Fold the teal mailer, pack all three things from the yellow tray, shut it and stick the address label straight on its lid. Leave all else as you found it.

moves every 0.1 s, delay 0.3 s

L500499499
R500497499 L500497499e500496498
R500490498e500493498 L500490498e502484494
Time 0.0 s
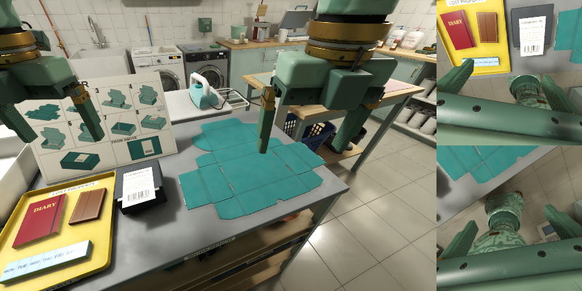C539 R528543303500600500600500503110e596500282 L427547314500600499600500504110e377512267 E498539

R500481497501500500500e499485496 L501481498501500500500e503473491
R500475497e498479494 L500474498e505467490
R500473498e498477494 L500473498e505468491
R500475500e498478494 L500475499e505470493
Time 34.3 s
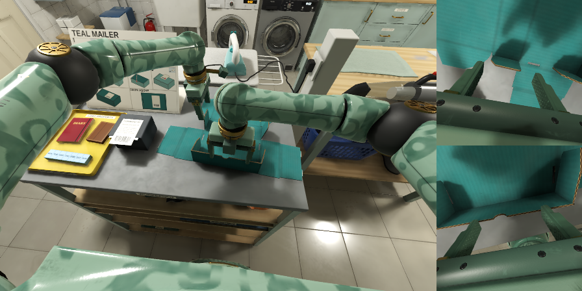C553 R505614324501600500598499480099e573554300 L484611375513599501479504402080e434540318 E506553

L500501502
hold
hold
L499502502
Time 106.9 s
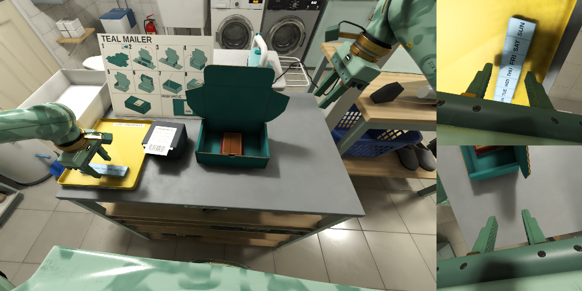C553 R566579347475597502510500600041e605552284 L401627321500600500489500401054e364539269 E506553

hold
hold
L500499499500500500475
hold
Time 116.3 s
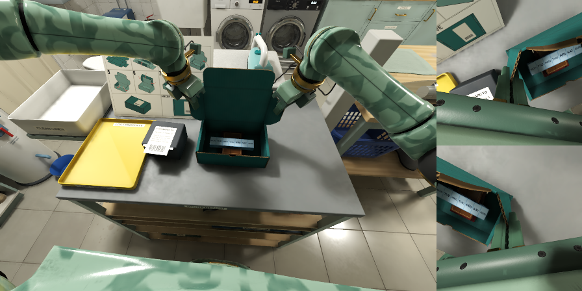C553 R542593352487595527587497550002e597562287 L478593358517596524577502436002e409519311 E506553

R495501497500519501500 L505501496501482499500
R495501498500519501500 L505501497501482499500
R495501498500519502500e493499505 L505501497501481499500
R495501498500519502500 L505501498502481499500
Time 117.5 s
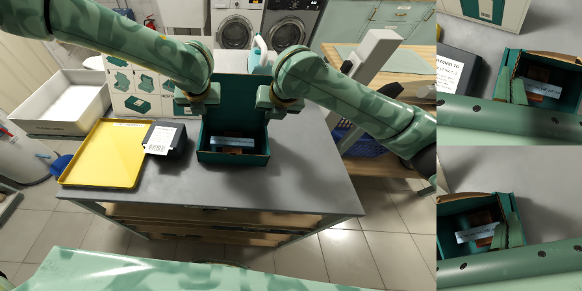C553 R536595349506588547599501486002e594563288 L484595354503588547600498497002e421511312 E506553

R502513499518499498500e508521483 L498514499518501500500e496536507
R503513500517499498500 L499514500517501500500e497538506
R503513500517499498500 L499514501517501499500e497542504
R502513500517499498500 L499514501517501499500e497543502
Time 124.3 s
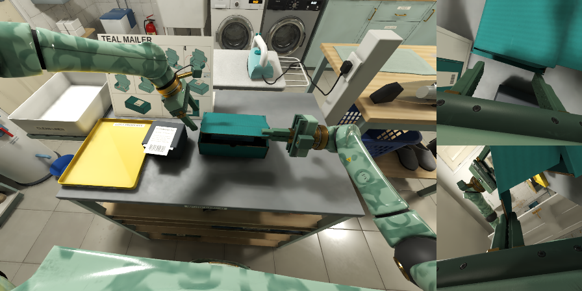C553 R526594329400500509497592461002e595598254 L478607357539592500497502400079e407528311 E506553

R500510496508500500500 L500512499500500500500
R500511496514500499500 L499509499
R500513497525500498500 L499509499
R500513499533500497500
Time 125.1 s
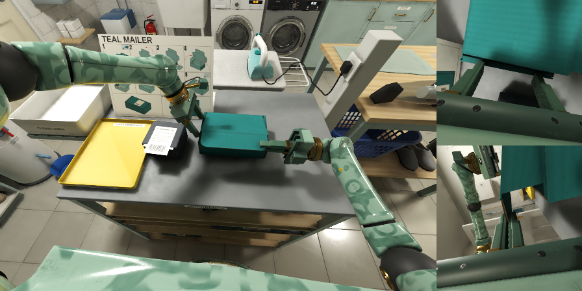C553 R526604327400501508501599510002e587604251 L480615357539592496491500400079e411535313 E506553

R501499512537501497500e482504511
R501496514537501498500e482502513 Le503499501
R501495516537501498500e484499515
R501495513529501498500e488498512
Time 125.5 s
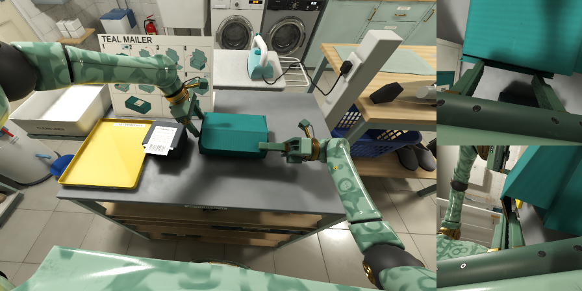C553 R526606330400501508505581558002e580605254 L480615357539592496491500400079e411535313 E506553

R500496506515501499500
R500495500497500501510
R500491496479500503504 L499509500
R500488493467500504509
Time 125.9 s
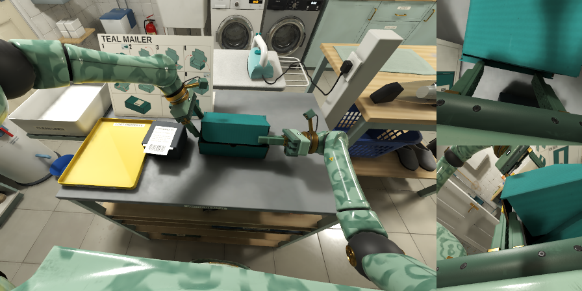C553 R527605335400501508508549587002e575604259 L480615357539592496491499400079e411534313 E506553

R500487493463500504500
R502487495462500504514
R504486496462499504500
R520486497467499503515e525489497
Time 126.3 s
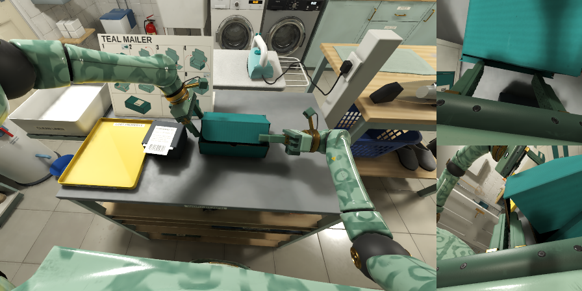C553 R527601333400500509506575566011e581604256 L480615357539592496491500400079e411534314 E506553

R545487498475500502500e533484497
R549489499484500502500
R527495500
hold
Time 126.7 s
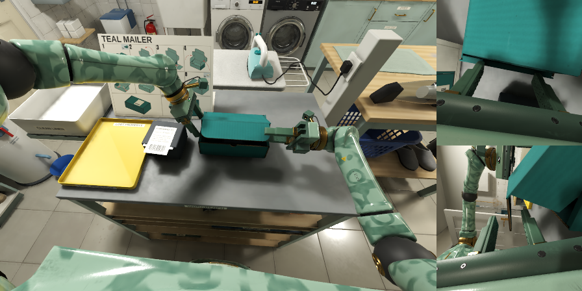C553 R533595331400501509502598522040e593599255 L480615357539592496491500400079e411534314 E506553

R499500501
hold
R499500500501499498500
R492497499508495489500
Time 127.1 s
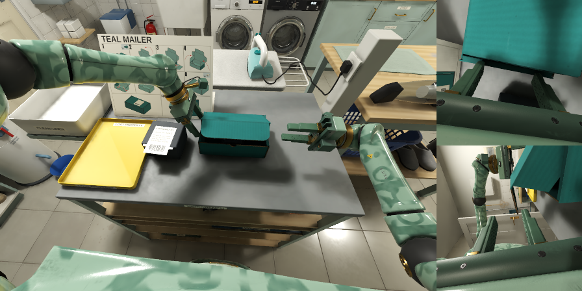C553 R543593331400500509501599512040e597597255 L480615357539592496491500400079e411534314 E506553

R484492499517491479503
R481490499521490474500
R482490499522489472500
R483490500522489472500
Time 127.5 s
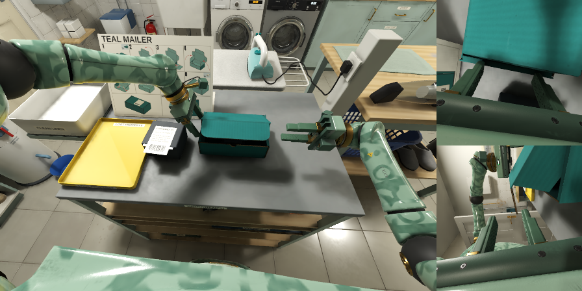C553 R541592331401510505510597520042e598594258 L480615357539592496491500400079e411534314 E506553

R484490501522489473500
R484490501521489473500e496481526
R484491502521489473503
R483493503521489473500
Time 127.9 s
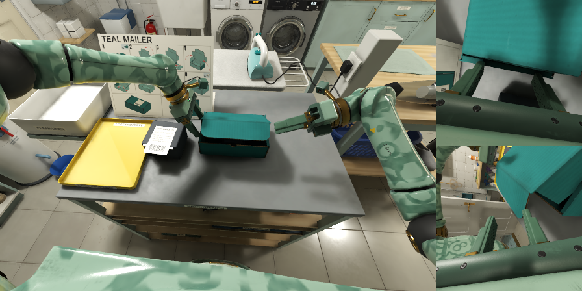C553 R533588330412547498539575553043e600586268 L480615357539592496491500400079e411534314 E506553

R481496503522489473500
R479500504521489473500
R478503505521489473500e477485525
R476503505522489473500e473487524
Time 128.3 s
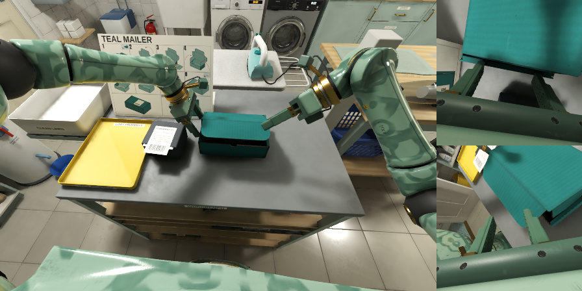C553 R526584331437578506551535579046e596577279 L480615357539592496491500400079e411534314 E506553

R476503505521490474500e471487522
R476502506521489473500e469485522
R476501507522489473500e467485520
R476501507521489474500e466486517
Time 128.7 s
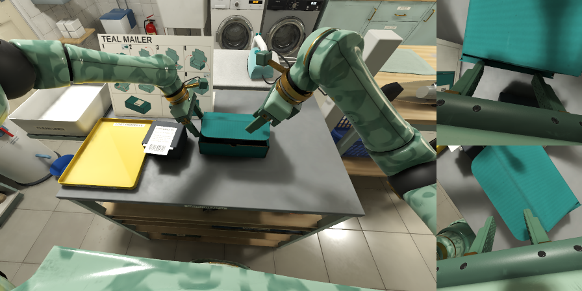C553 R517585333469592525541489590046e586571289 L480615357539592496491500400079e411534314 E506553

R477502506520490476500e466490513
R485514507513494484500
R495527509
R501531510
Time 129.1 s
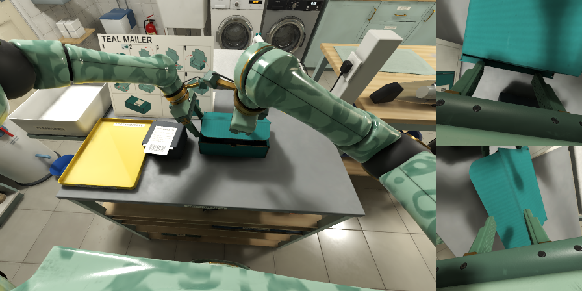C553 R508585335495588548519454587046e575566295 L480615357539592496491500400079e411534314 E506553

R502525512
R502521516
R502518518
R502518516
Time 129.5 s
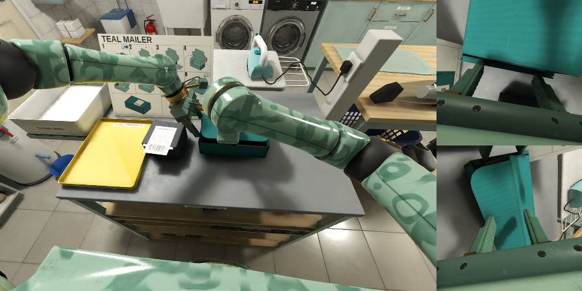C553 R504594338505582557506442581046e569571295 L480615357539592496491500400079e411534314 E506553

R502520512
R501523504
R500523498
R501516497500500500497
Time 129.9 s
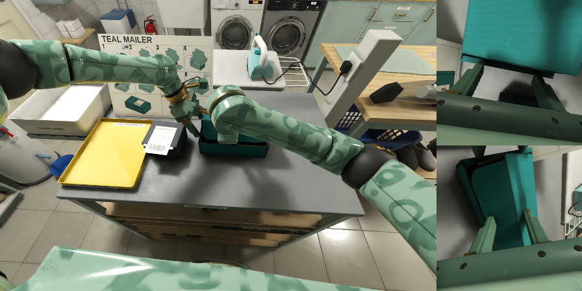C553 R504601344505582557506443582046e569574293 L480615357539592496491500400079e411534314 E506553

R501508500500500500509
R501503501
hold
hold
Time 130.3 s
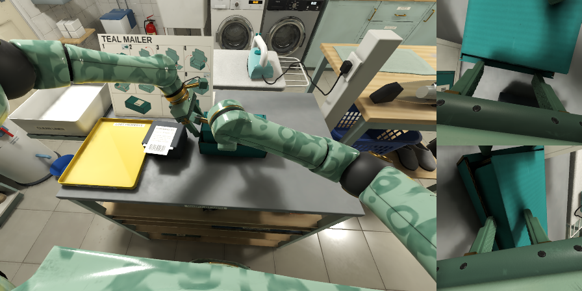C553 R504609344505582558506442581044e569578291 L480615357539592496491500400079e411534314 E506553

hold
R501501499492500501500
R501501497484500502506
R500500495481500502500
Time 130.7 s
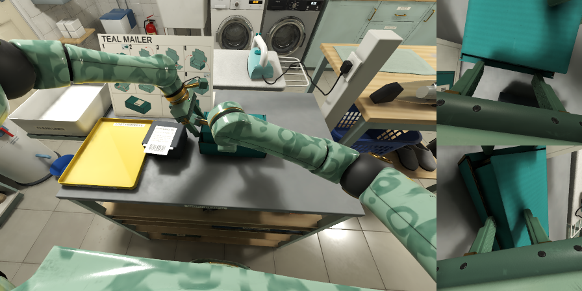C553 R504609344505582557506442581046e569578291 L480615357539592496491500400079e411534314 E506553

R499500494481500502505
R499501494481500501500
R500502495480500501500
R500505496480500502500
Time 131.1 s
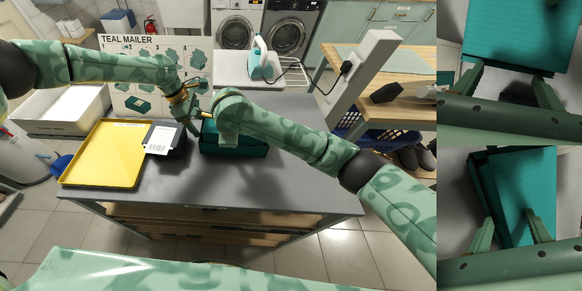C553 R504609342503592539507461592057e567574293 L480615357539592496491500400079e411534314 E506553

R500509497482500502500
R500511498487500501500
R500511499492500501500
R500510500496500501500
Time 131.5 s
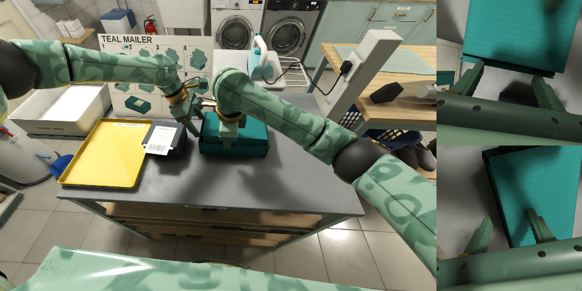C553 R504610340501599516508484598057e564571295 L480615357539592496491500400079e411534314 E506553

R500509500497500500500
R500506501
R500503501499500500500
hold
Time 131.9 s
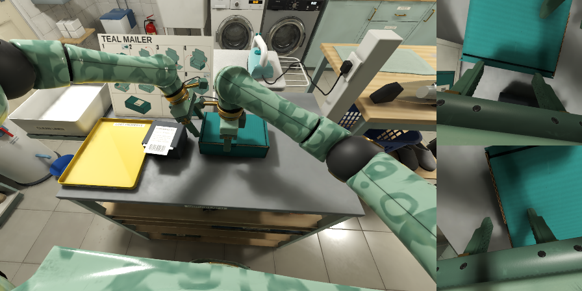C553 R504615339500600502508498600057e561571296 L480615357539592496491500400079e411534314 E506553

hold
R507481503500505501500 L498495500
R515463505501512502494 L494480498502499502489
R528465509504521503500e529484503 L482467488509500500500
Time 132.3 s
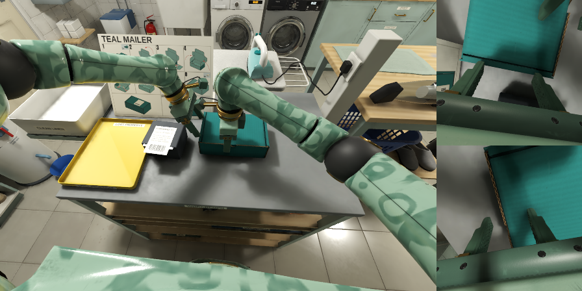C553 R504615339500600501508499600057e561571296 L480615357539592496491500400079e411534314 E506553

R538481511506528504495 L467466473517501498485
R542490513507532505500 L459475460522502496500e431483456
R543492514507533505494 L460487452523503496487e431503447
R544493515506533505500 L463499448523504496500e432526438
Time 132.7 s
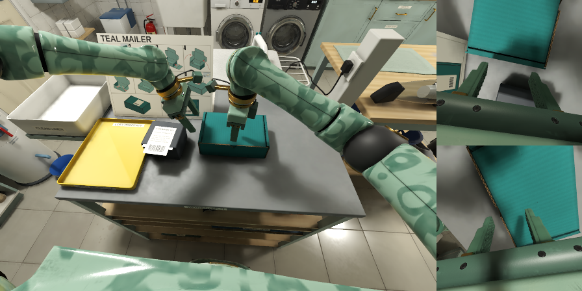C553 R515603342497600507535495593046e572565296 L472604352539592508491512401053e398524306 E506553

R544491515507533505495 L465505447522503496488
R545492514507533505500 L465510445521502496500
R545492514507533504495 L469511449519502496500
R544493514507532504500 L481507468511502497500
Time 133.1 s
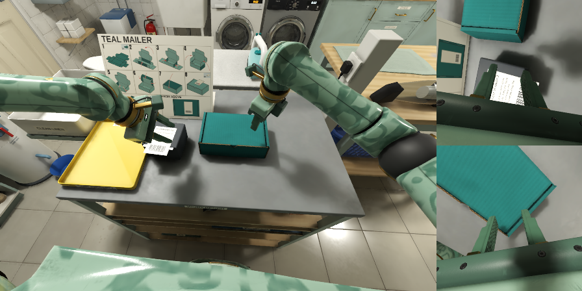C553 R533601349496598519575490566035e587565291 L456602332544582536489545411028e370532282 E506553

R542493514506530504500 L493503488
R528496510504519503500e511501493 L500501499500500500500
hold
R500500499
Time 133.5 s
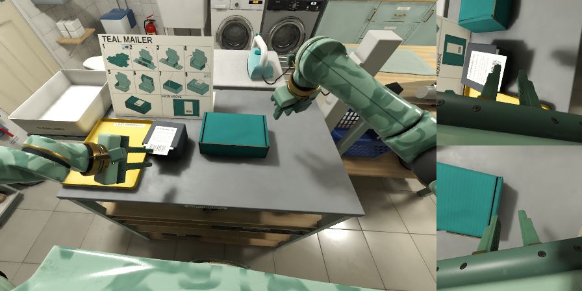C553 R552597355502595530597491523030e597563287 L447605318548572549489561421028e361540260 E506553

hold
L500500500
hold
L498506505
